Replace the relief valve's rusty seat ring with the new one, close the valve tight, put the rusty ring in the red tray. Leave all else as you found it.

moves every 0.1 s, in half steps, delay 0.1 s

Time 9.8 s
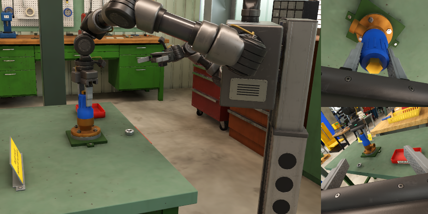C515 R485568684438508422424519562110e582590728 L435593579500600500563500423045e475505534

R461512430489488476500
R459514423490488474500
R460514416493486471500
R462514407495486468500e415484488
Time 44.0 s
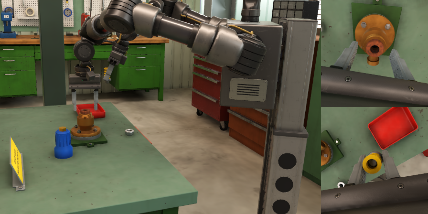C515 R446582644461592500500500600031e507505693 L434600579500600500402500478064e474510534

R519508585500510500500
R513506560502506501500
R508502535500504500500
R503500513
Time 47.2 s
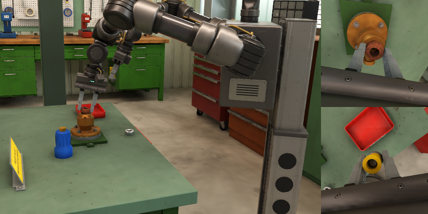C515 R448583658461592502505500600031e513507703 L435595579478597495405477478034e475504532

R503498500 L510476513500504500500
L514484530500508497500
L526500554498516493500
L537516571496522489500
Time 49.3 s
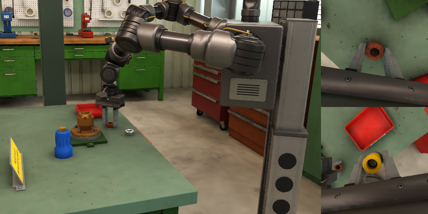C515 R448583658460592502505500600031e513507703 L453624613500600500407500538034e479527563

L501500498500500500521
hold
hold
hold
hold
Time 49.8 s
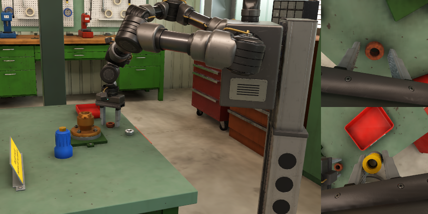C515 R448583658460592502505500600031e513507703 L453624613500600500407500538055e479527563

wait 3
L500494500
L500484500
L501474498500504500500
L504472498502510501500
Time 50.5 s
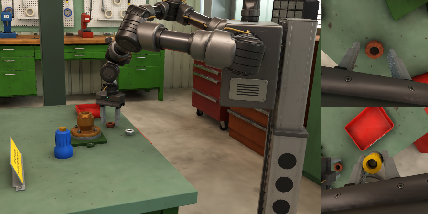C515 R448583658460592502505500600031e513507703 L453621613500600500408500539055e479525563

L509476492502518501500
L514478486502526504500
L519482482503532505500
L521486481503538505500
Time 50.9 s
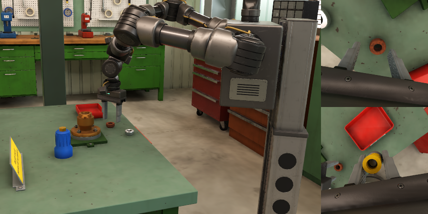C515 R448583658461592502505500600031e513507703 L456617611497600502417496556055e478519558

L521490481502540507500
L518492481502540507500
L517494483502540507500
L515494484502540507500
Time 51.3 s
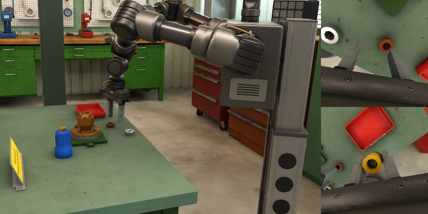C515 R448583658460592502505500600031e513507703 L459616607494600505433492574055e477514552

L516494487502540507500
L514496486501540508500
L514498486501540508500
L513496487501540508500
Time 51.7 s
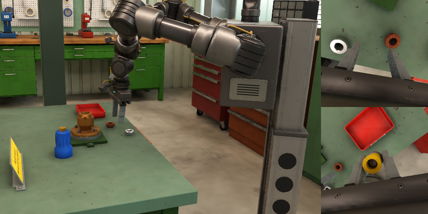C515 R448583658460592502505500600031e513507703 L462615605490599508457488590055e476511548

L513496487499538507500
L513498487498538509500
L514498489500538510500
L513496490500540510500
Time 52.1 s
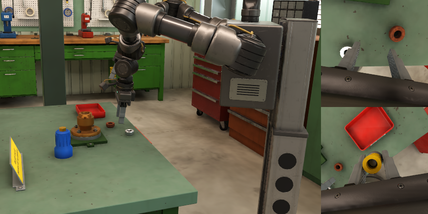C515 R448583658461592502505500600031e513507703 L465614602486598512487487598055e477508546

L513498487500538510500
L513498484497538510500
L514498486497540510500e495500483
L516496487497540510500
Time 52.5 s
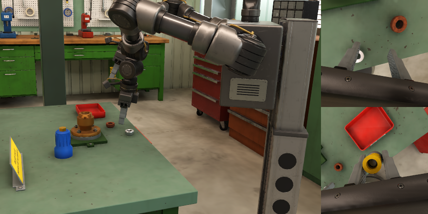C515 R448583658460592502505500600031e513507703 L467614600482598514512488599055e476506543

L517498485498538512500
L517498483497538513500
L519498482496538512500
L522498479496538512500
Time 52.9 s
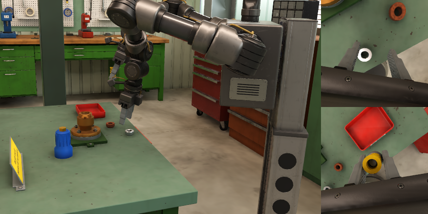C515 R448583658461592502505500600031e513507703 L471613597479596517539493592055e476505540

L523498478496536512500
L523500478497532510500
L521500481497524507500e497504487
L514500486498516506500e494512485
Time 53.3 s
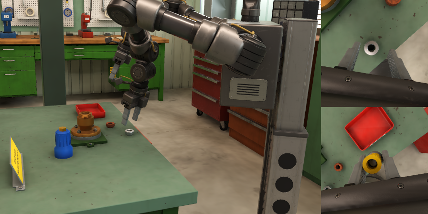C515 R448583658460592502505500600031e513507703 L475613592476595520559499580055e476504538

L509500492497510503500e494512488
Le497508495
hold
hold
